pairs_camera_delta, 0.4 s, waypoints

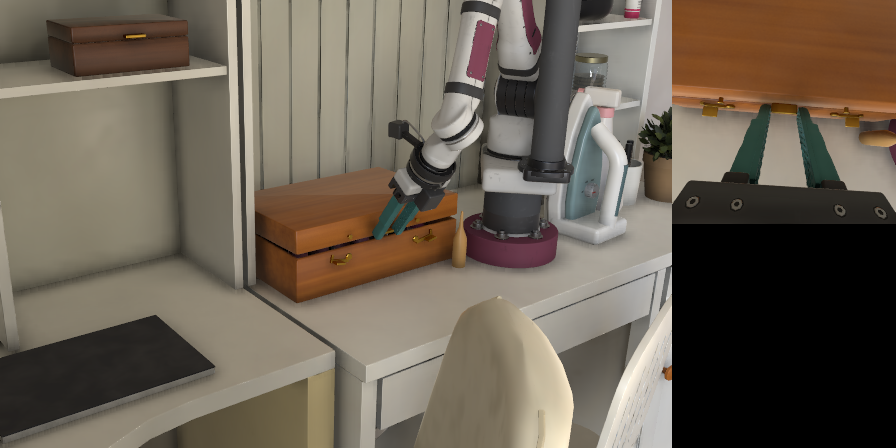R 86 8 1331, -34 60 72, 81 -19 55, 30. Camera 564, 2 -94 -35

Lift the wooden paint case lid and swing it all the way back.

position x=-6 y=-54 z=-11 rotation rx=+0.2 ry=-0.1 rz=+0.3 grip=-28
